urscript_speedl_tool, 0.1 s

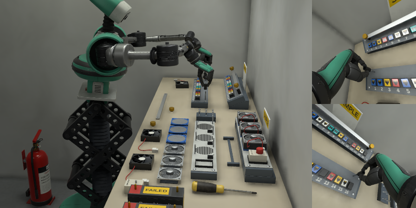R 260 531 1964, 1 100 1, 99 -1 -13, 3, tips 15 34 124, 16 58 125, 7 45 63, -10 43 55, -22 42 51. L 310 532 2362, 1 100 0, -97 1 -26, 4, tips 15 -33 124, 16 -58 125, 7 -45 63, -10 -43 56, -22 -41 51. Base. Camera 1509, 0 31 95, 100 1 0

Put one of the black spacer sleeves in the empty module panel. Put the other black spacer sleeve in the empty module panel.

speedl(in_tool([0.001, 0.006, 0.017, -0.05, 0.01, 0.00]), a=5) # right
rq_move(255) # right
set_thumb([0.000, 0.000, 0.000]) # right
set_index([0.000, 0.000, 0.000]) # right
set_middle([0.000, 0.000, 0.000]) # right
set_ring([0.000, 0.000, 0.000]) # right
set_little([0.000, 0.000, 0.000]) # right
speedl(in_tool([-0.004, -0.005, 0.021, 0.07, -0.07, 0.01]), a=5) # left
rq_move(255) # left
set_thumb([0.000, 0.000, 0.000]) # left
set_index([0.000, 0.000, 0.000]) # left
set_middle([0.000, 0.000, 0.000]) # left
set_ring([0.000, 0.000, 0.000]) # left
set_little([0.000, 0.000, 0.000]) # left
set_base([0.000, 0.000, 0.00])
